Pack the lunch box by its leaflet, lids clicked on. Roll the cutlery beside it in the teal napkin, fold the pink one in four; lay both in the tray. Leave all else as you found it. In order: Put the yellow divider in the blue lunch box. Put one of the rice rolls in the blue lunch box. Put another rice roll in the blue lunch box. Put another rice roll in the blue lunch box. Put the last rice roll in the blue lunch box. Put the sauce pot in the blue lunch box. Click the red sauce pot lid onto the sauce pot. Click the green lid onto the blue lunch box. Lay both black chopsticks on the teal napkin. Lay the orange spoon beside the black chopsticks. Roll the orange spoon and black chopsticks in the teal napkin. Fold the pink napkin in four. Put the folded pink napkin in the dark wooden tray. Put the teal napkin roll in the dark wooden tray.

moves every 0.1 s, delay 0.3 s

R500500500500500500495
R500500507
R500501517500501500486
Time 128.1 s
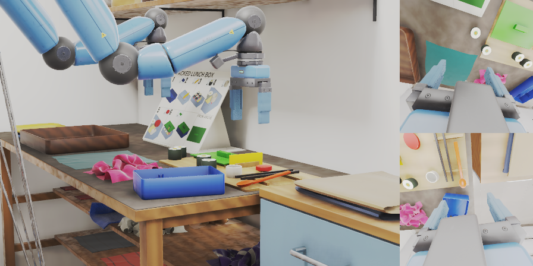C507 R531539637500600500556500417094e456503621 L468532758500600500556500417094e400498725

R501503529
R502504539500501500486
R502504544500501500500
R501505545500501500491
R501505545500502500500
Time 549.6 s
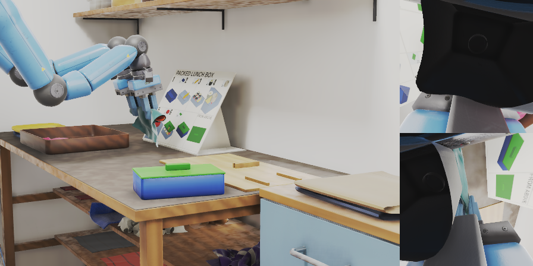C507 R463550775520598510586478545015e393524723 L449550800526596514415529455011e357514788

R486496529501499500500 L486497529
R485499530 L485499530
R485500530 L485500530501499500500
R486500530 L485500529
R486500530500499500500 L485500529
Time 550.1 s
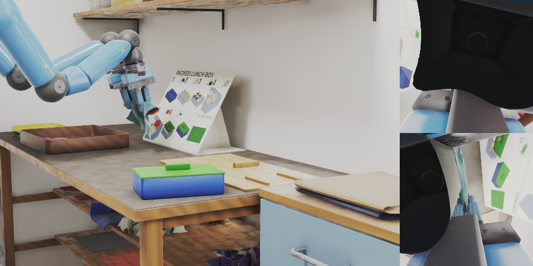C507 R456546789521597512586476546015e392522731 L442546815527595514416531455011e353517794

R485499529 L485501529
R485499529 L485501530500500500500
R486499530 L485500530
R486500530 L485500530
R485500530500499500500 L485501530500499500500
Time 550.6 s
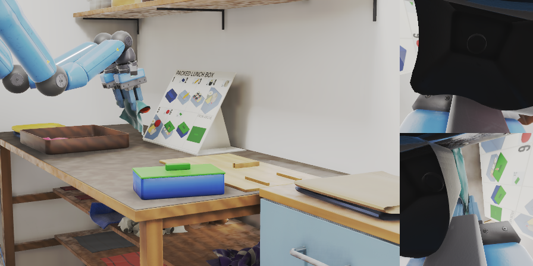C507 R448547806521597511585476546015e390518739 L434547831527595515416531455011e347520800

R485499530 L485501529
R486499530 L485500529
R486499530501499500500 L485500530
R485499529 L485500530
R485500529 L485500529
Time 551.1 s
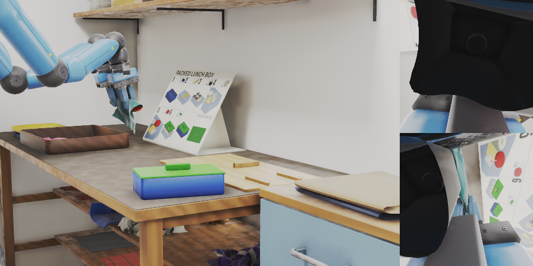C507 R440547823521597511585476547015e388512749 L426547848527595515417531453011e343521807

R486500529 L486500528500499500500
R489499523 L489500522
R492499515500499499500 L492500515
R497499507 L496499507
R499499501 L499499502
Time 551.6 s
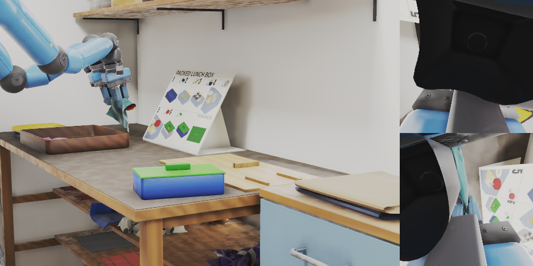C507 R432547839521597512585476548015e387503760 L418547864527595515418531452011e340520814

L500499500501500500497
hold
hold
hold
hold
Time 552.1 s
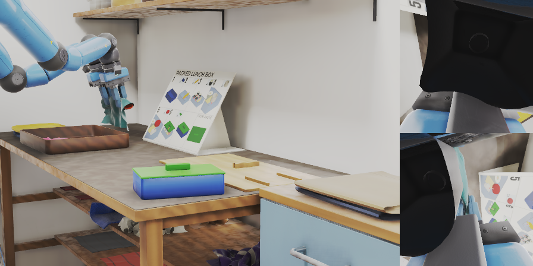C507 R431547842521597512584476548015e386500763 L417547867527595516418531453011e340520816

L500500499
hold
hold
hold
hold
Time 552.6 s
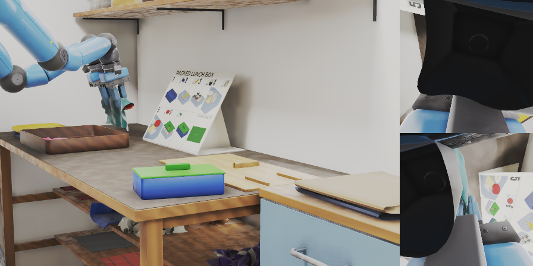C507 R431547842521597512584476548015e386500763 L417547867527595516418531453011e340520816

hold
hold
hold
hold
hold
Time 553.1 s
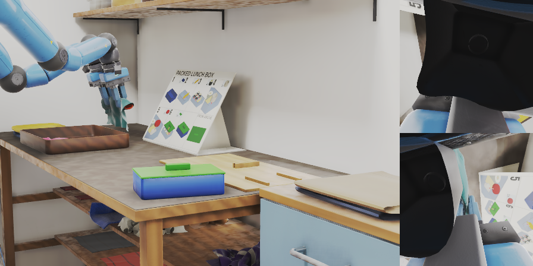C507 R431547842521597512584476548015e386500763 L417547867527595516418531453011e340520816

R500504500 L500504500
R500509500 L500509500
R499514500 L499514500
R498517499 L498517499
R495516497 L495516497
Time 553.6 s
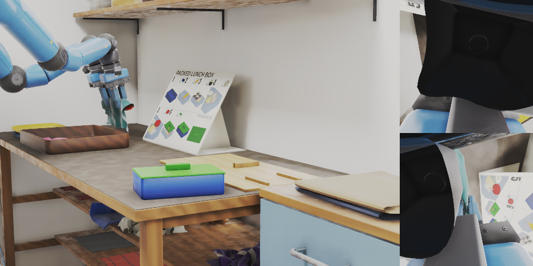C507 R431549842521597512584476548015e386500763 L417548867527595516418531453011e339520815

R492513495500500501500 L492513496
R490509494 L489510494500500501500
R488506494 L488507493
R488506493500500501500 L488506493499500501500
R488506493499500501500 L488506494
